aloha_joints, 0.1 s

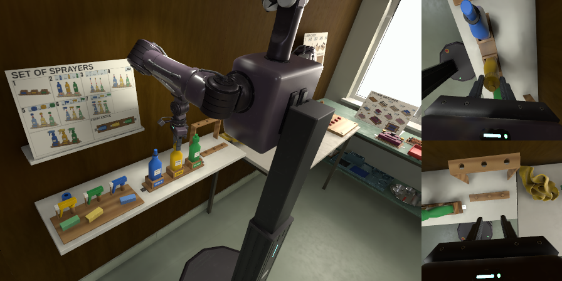R joints 103 71 -124 121 -62 -15 137, 413 -300 1052, 18 0 -98, -1 -100 0, 40. L joints 99 12 -130 97 -51 4 -116, 433 53 986, 0 0 -100, 94 -34 0, 35. Torso joints 918. Base. Camera -351 731 1691, 55 -65 -53, -70 -70 13
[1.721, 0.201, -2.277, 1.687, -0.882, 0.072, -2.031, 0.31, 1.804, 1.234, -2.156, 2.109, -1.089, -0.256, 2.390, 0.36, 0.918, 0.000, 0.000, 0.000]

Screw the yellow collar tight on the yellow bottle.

[1.722, 0.201, -2.277, 1.687, -0.882, 0.073, -2.035, 0.42, 1.804, 1.234, -2.156, 2.109, -1.089, -0.256, 2.390, 0.36, 0.918, 0.000, 0.000, 0.000]
